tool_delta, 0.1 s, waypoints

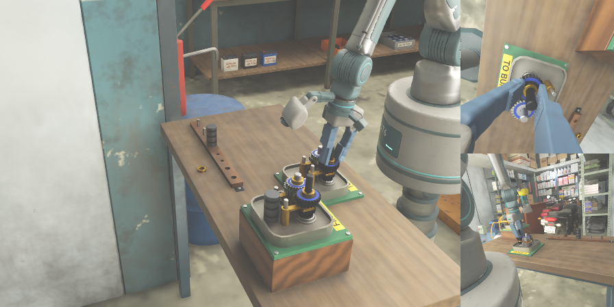R 251 663 1094, -15 99 -5, -92 -16 -35, 24. Base. Camera 1567, 0 51 86, 100 0 0

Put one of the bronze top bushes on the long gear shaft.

R500500501500501500507 B500500500
